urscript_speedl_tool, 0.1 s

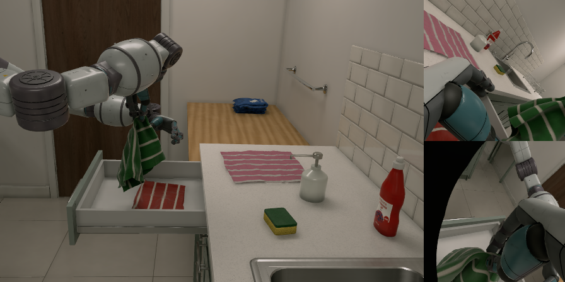R -227 378 1298, 5 100 -3, -77 6 64, 0, tips 22 49 151, 29 69 154, 6 69 153. L -187 506 1473, -24 17 -95, -97 1 25, 115, tips 21 10 153, 30 -126 155, 6 -126 154. Base. Camera 1503, 2 33 94, 100 -5 0

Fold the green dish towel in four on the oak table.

speedl(in_tool([0.008, 0.006, 0.001, 0.03, -0.06, -0.64]), a=5) # right
rq_move(254) # right
set_thumb([0.000, 0.000, 0.000]) # right
set_index([0.000, 0.000, 0.000]) # right
set_middle([0.000, 0.000, 0.000]) # right
speedl(in_tool([0.000, 0.000, 0.000, 0.00, 0.00, 0.00]), a=5) # left
rq_move(9) # left
set_thumb([0.000, 0.000, 0.000]) # left
set_index([0.000, 0.000, 0.000]) # left
set_middle([0.000, 0.000, 0.000]) # left
set_base([0.000, 0.000, 0.00])
